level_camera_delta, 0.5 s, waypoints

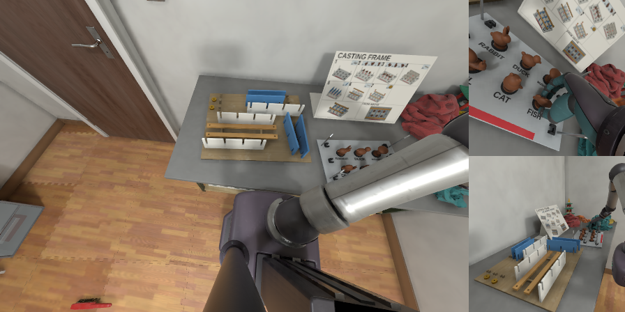R 666 627 254, 1 100 -1, 4 1 100, 25, tips 15 26 124, 24 66 126, 6 66 126, -10 42 57, -22 41 53. Base. Camera 672, 0 90 44, 100 0 0

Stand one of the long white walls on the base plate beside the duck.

R500500500500500500501t500501500i500502500m500502500r500500507l501499506 B500500500
